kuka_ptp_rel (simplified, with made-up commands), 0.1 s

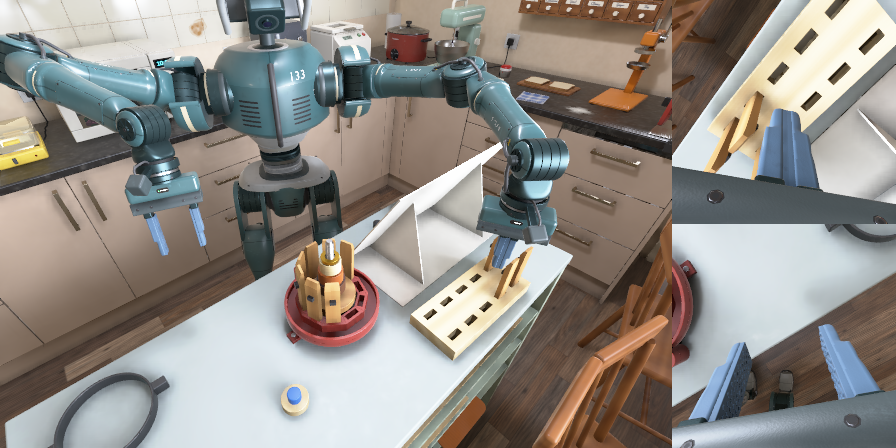R joints 128 46 -125 111 -81 64 49, 484 -198 203, 30 6 -95, 18 -98 0, 55. L joints 105 37 -117 50 -69 84 -25, 600 373 159, 0 0 -100, -56 -83 0, 0. Torso joints 457. Base. Camera 996 3 617, -77 13 -63, 18 98 -2

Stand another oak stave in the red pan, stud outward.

; hold
